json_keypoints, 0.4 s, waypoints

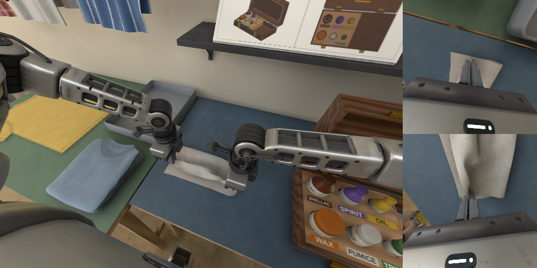R 343 6 32, 0 2 -100, 100 -1 0, 2. L 364 227 25, 0 -2 -100, 100 0 0, 2. Base. Head 20 48. Camera 114 27 494, 63 23 -74, 34 -94 0
{"right": {"points": [343.5, 4.1, 151.9, 332.2, 6.3, 32.0, 353.9, 6.1, 31.9]}, "left": {"points": [364.0, 229.7, 145.4, 375.0, 227.3, 25.4, 353.0, 227.2, 25.4]}, "base": [0.0, 0.0, 0.000], "head": [0.349, 0.836]}

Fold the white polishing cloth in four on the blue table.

{"right": {"points": [344.6, 3.4, 142.0, 334.2, 5.6, 22.1, 354.2, 5.4, 22.0]}, "left": {"points": [367.0, 227.2, 135.1, 376.2, 227.2, 15.1, 356.2, 227.2, 15.2]}}
